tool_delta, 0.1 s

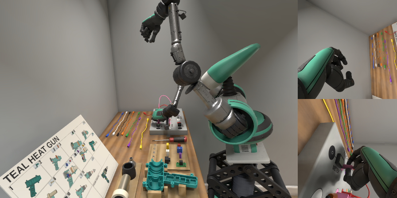R 47 488 1149, 14 68 72, -95 -11 29, 0, tips 15 37 105, 18 58 109, 7 45 63, -10 43 56, -22 41 51. L -4 -29 935, -39 92 -6, 42 12 -90, 11, tips 18 -28 106, 18 -66 108, 6 -43 75, -10 -40 66, -21 -39 60. Base. Camera 536, -1 27 96, 100 5 0

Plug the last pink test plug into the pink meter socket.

R508499508501500498500t507526481i507472477r500500500l500500501 L498498502500500500500t500500500i500500500m500500500r500500500l500500500 B500500500
